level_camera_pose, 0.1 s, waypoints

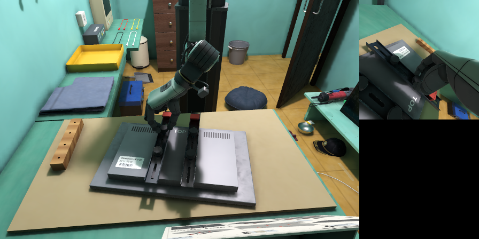R -57 488 576, 0 100 0, -100 0 -6, 18, tips 19 37 149, 30 76 150, 7 74 149, -13 52 67. Base. Camera 595, -1 62 78, 100 1 0
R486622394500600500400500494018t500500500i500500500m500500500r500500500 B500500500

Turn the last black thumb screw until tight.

R486622394500600500400500500004t503510498i499496499m500496499 B500500499
